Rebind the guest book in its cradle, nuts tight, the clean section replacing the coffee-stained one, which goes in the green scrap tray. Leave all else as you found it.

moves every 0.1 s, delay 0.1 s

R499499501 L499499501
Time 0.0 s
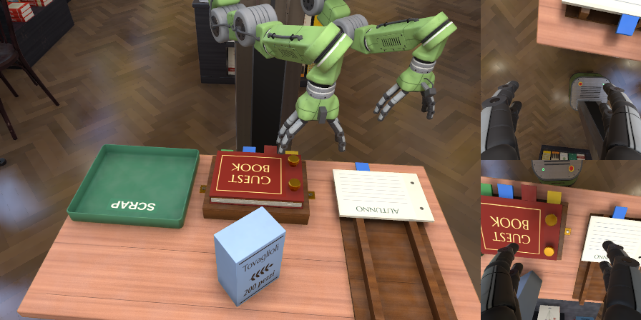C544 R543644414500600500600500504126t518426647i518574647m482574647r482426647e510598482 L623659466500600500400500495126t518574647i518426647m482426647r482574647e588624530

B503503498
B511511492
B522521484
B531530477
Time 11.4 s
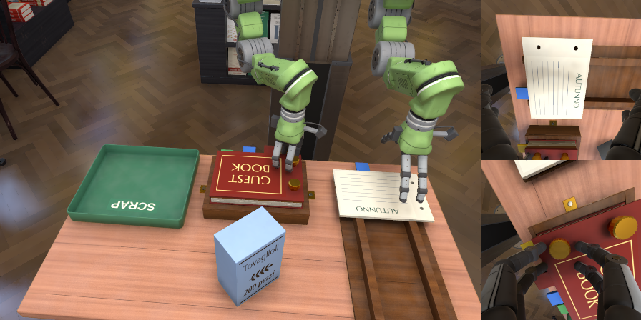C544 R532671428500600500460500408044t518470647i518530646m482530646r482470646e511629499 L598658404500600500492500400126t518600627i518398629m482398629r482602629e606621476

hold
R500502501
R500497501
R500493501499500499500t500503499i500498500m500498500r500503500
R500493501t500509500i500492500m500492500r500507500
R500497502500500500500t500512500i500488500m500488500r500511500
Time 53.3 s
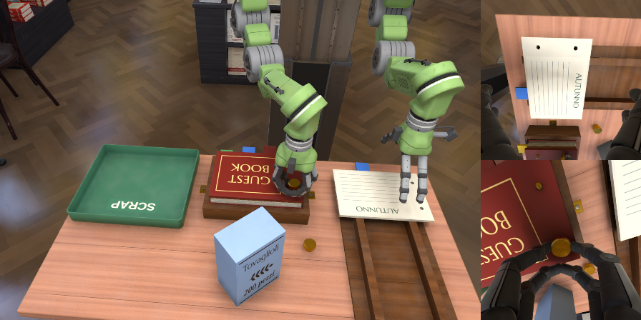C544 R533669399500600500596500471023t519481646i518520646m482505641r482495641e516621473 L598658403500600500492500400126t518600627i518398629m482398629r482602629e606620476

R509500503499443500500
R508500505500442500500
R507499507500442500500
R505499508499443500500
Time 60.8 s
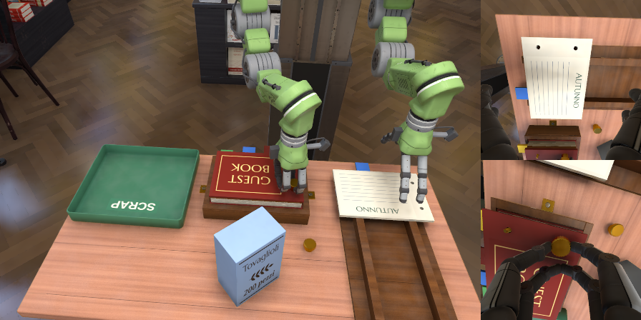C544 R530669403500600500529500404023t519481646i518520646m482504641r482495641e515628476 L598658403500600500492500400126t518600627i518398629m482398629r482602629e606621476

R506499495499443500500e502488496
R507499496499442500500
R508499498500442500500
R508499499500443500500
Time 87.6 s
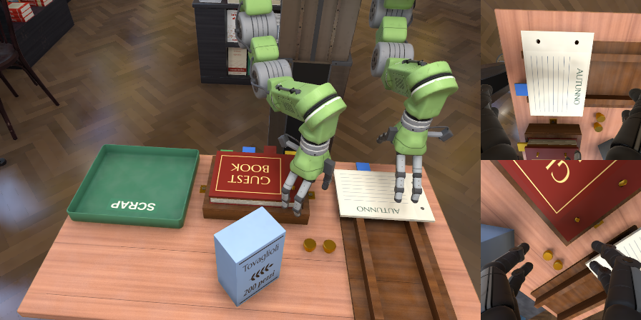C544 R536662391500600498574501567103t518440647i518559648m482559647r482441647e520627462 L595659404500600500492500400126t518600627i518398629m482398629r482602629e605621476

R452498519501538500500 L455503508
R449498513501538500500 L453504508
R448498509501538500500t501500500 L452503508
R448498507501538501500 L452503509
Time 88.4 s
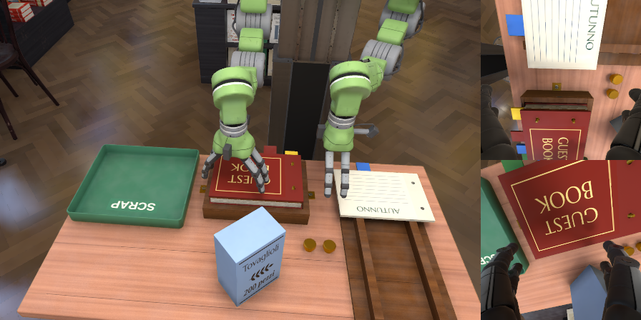C544 R493660402501600500591499460126t519426646i518574647m482574646r482426646e504626473 L555662411501600500492500400126t518600627i518398629m482398629r482602629e595620473

R449496506500537501500 L458503508
R449496506500537501500 L464503507
R450496506500537501500 L476505505
R451496506500537501500 L488506503
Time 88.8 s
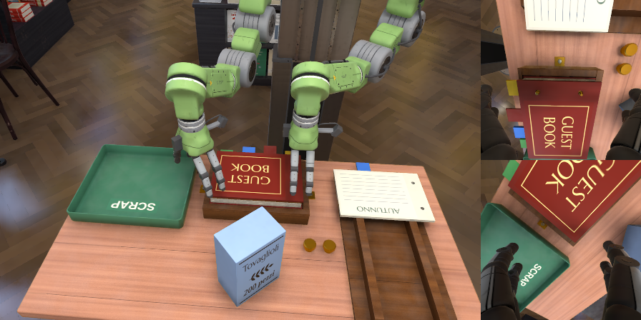C544 R470659405501600500555499416126t519426646i518574647m482574646r482426646e497624472 L536664414501600500492500400126t518600627i518398629m482398629r482602629e587618469

R453496506500535501500 L497504502500501501500
R459496506500531501500
R471496505500522500500
R482497503500514501500
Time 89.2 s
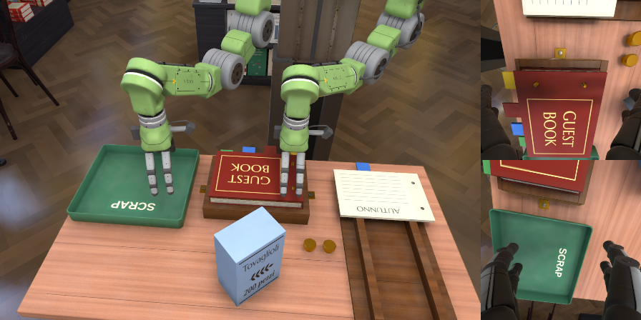C544 R449658407501600500504500400126t519426646i518574647m482574646r482426646e487623468 L532666415500600500491500400126t518600627i518398629m482398629r482602629e585619469

R492498502500507501500
hold
hold
hold
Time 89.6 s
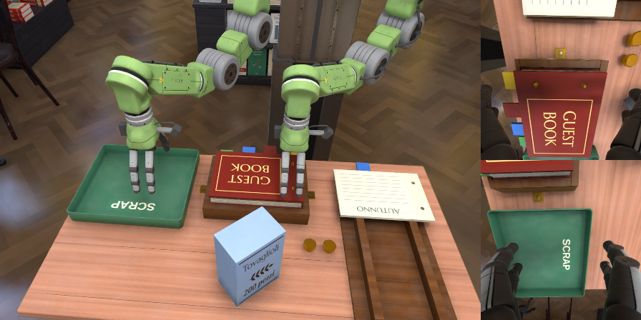C544 R444657408500600500491500400126t519426646i518574647m482574646r482426646e485622467 L532666415500600500491500400126t518600627i518398629m482398629r482602629e585619469

hold
hold
R502499501
R503499501
hold
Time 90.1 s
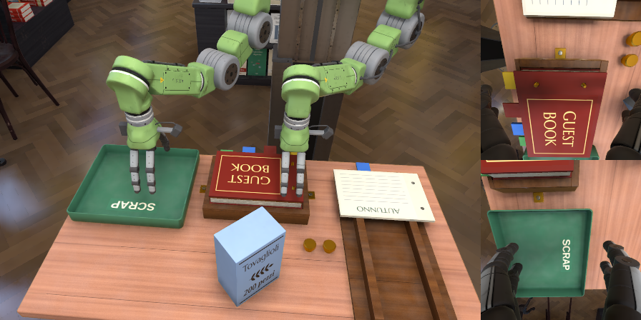C544 R444657408500600500491500400126t519426646i518574647m482574646r482426646e485622467 L532666415500600500491500400126t518600627i518398629m482398629r482602629e585619469

hold
hold
Rt500498499i500502499m500502499r500498499
Rt500490495i500510495m500510495r500490495
Rt500481488i500520489m500520489r500480489
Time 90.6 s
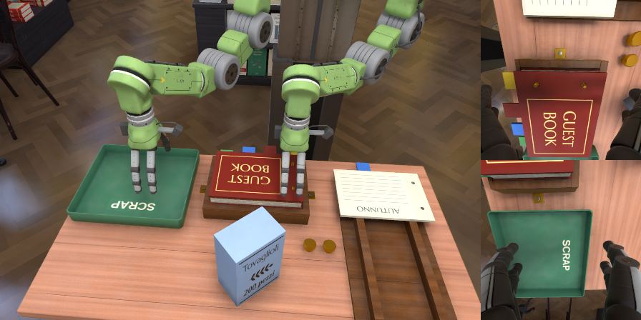C544 R445657408500600500491500400126t519426646i518574646m482574646r482426646e485622467 L532666415500600500491500400126t518600627i518398629m482398629r482602629e585619469

Rt500477483i500525484m500525484r500476484
Rt500482486i500520486m500520486r500480486
hold
hold
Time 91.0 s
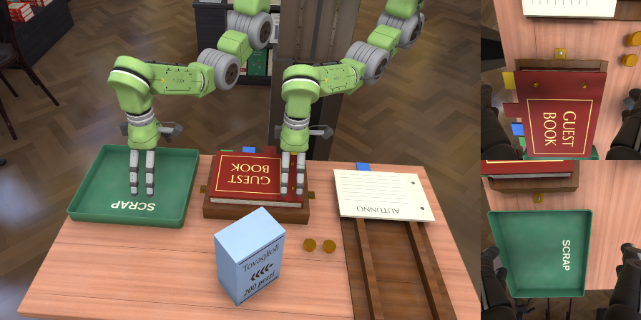C544 R444657408500600500491500400126t519403630i518597633m482597633r482403633e485622467 L532666415500600500491500400126t518600627i518398629m482398629r482602629e585619469

hold
L501500501
L500507501
L500514501500499500500
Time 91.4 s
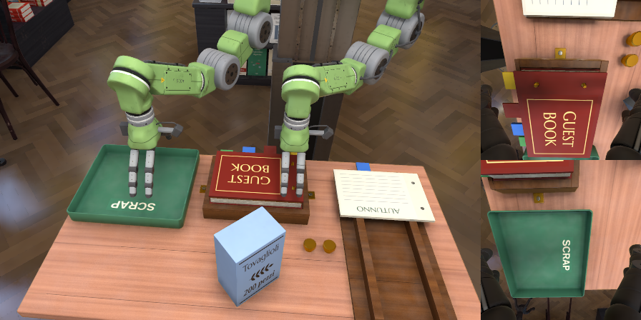C544 R444657408500600500491500400126t519399628i518602629m482602629r482398629e485622467 L532666415500600500491500400126t518600627i518398629m482398629r482602629e585619469

L500519501
L500520501
L501517501
L501512501
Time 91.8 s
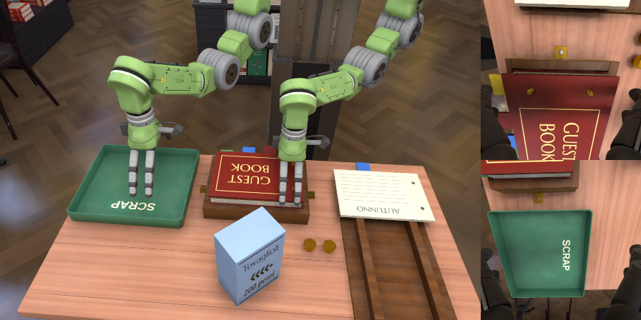C544 R444657408500600500491500400126t519399628i518602629m482602629r482398629e485622467 L532675415501600500492500400126t518600627i518398629m482398629r482602629e585623469

L501506501500500501500
hold
hold
Lt500497502i500503502m500503502r500497502
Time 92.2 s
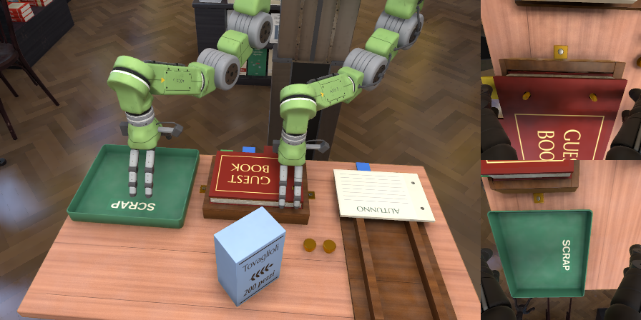C544 R444657408500600500491500400126t519399628i518602629m482602629r482398629e485622468 L532677415500600500492500400126t518600627i518398629m482398629r482602629e586624470

Lt500491508i500510506m500510506r500490506
Lt500488510i500513508m500513508r500487508
Lt500497502i500501501m500501501r500499501
Lt500497501i500507505m500507505r500493505
Lt500489505i500520511m500521511r500480511
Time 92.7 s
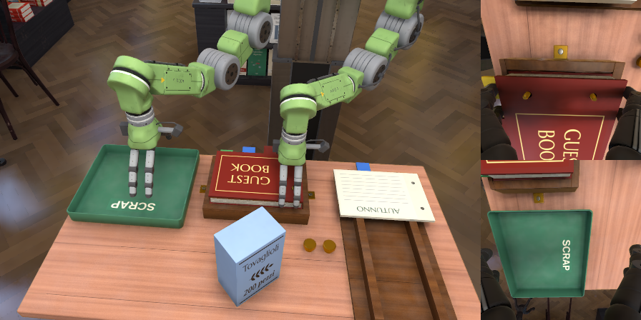C544 R444657408500600500491500400126t519399628i518602629m482602629r482398629e485622467 L532677415500600500492500400126t518594633i518404633m482404633r482595633e586624470

Lt500480509i500534515m500535515r500466515
L501500501t500481509
Lm500532514
R501499500
Lr500469513
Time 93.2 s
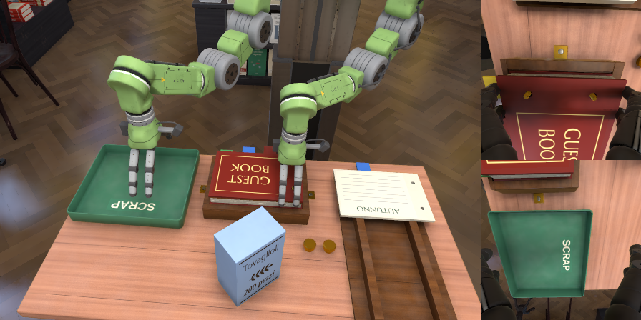C544 R445657408500600500491500400126t519399628i518602629m482602629r482398629e485622467 L532677415500600500492500400126t518592634i518407635m482407635r482593635e586624469

L501497501
L501493501
L501488501
L501485501
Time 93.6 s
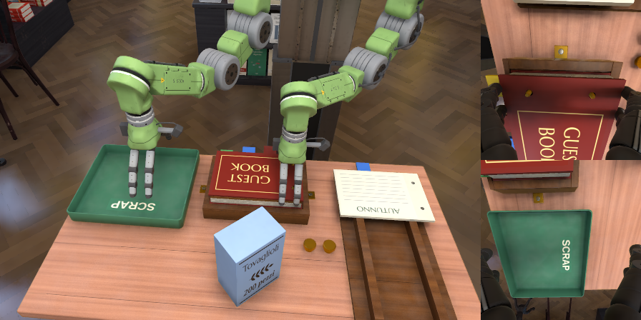C544 R444657408500600500491500400126t519399628i518602629m482602629r482398629e485622467 L532674415500600501492501400126t518589635i518410636m482410636r482590636e586623469

L502490503t500479509i500530508m500530508r500467509
L502492505t500477510i500522506m500521506r500467510
L502495506t500485508i500505503m500505502r500479508
Lt500492505i500495500m500496501r500489505
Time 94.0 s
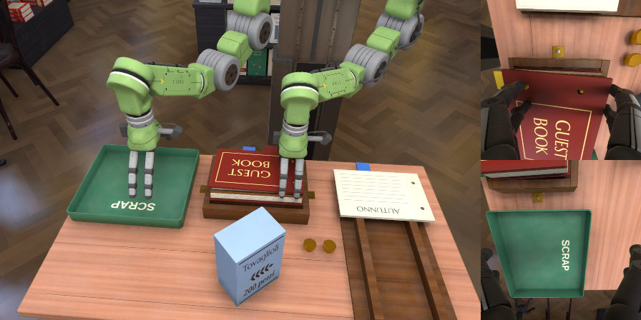C544 R444657407500600500491500400126t519399628i518602629m482602629r482398629e485622467 L532669413500600500492500400124t518576643i518436647m482444649r482575644e585620469

L502502507t500496503i500490498m500488498r500495503
Lt500497501i500489496m500487497r500497501
Lt500499500i500494498m500488496r500499500
Lt500498500i500496498m500490496r500499500
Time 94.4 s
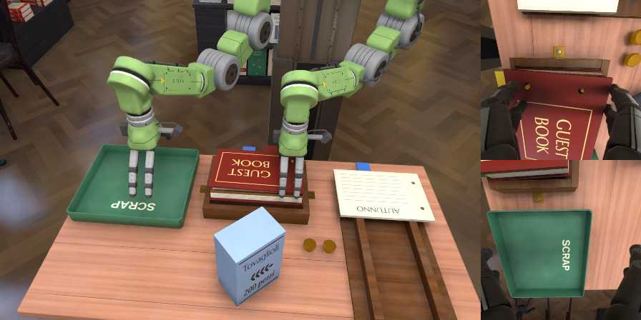C544 R444657408500600500491500400126t519399628i518602629m482602629r482398629e485622468 L532669414500600500491500400126t518580643i518427646m482433648r482579643e585620469

Lt501499500i500496498m500491496r500499500
L502502502502500500500r500499501
L501502501503500500500i500496498m500495498r500499501
L501503500504500500500t500498501
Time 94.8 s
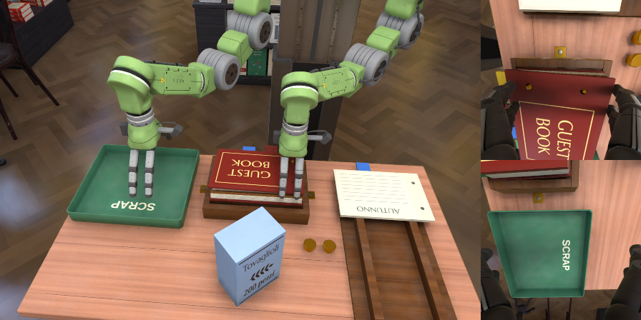C544 R444657408500600500491500400126t519399628i518602629m482602629r482398629e485622468 L532669414500600502491502400126t519583641i518423644m482423644r482583642e585620469

L501503499504499500500i500498499m500498499r500498501
L501503498505499500500
L501503498505500500500i500498500m500498500
L501502498504500500500t500502499i500495498m500495498r500502499
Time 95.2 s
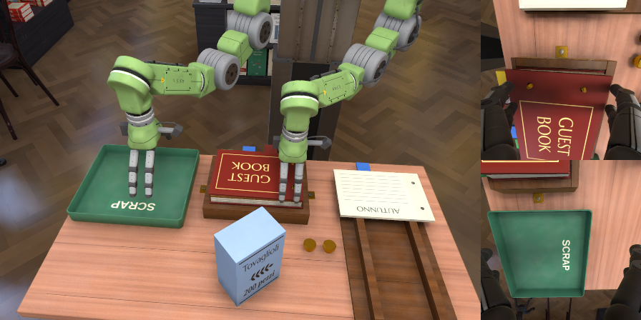C544 R444657408500600500491500400126t519399628i518602629m482602629r482398629e485622467 L532671413500600509492509401126t518582642i518421643m482421643r482582642e583619465

L502503499503500499500t500506496i500493496m500493496r500505496
Lt500507496r500506496
Lt500501499i500499499m500499499r500501499
Lt500504497i500495496m500495496r500505496
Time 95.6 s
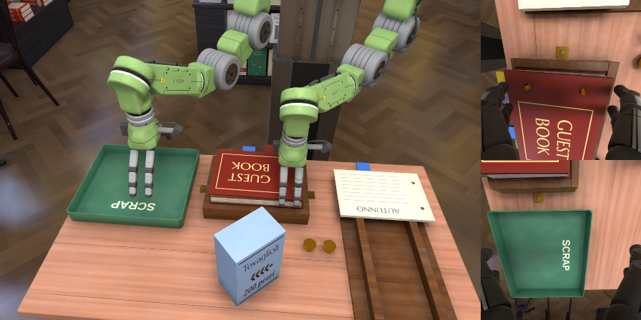C544 R444657408500600500491500400126t519399628i518602629m482602629r482398629e485622467 L532672413501599513492513401126t518588638i518414639m482414640r482586639e582618463

Lt500508493i500490493m500490493r500510493
Lt500514488i500483489m500483489r500516489
hold
Lr500508495
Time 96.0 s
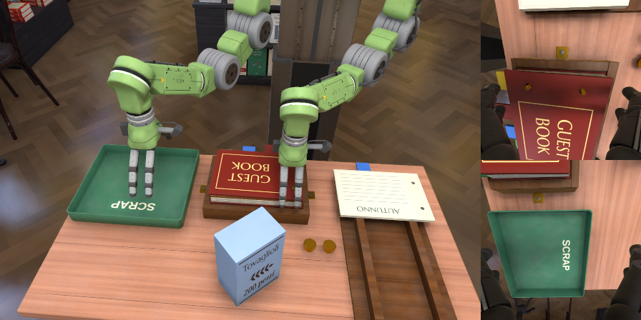C544 R445657408500600500491500400126t519399628i518602629m482602629r482398629e485622467 L532672413501599512492512401126t518597630i518402632m482402632r482597632e582618463

Lm500498498
hold
hold
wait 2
R509502505t500503502i500497502m500497502r500503502 L506495502499500501500t500496503i500503502m500503502r500497502
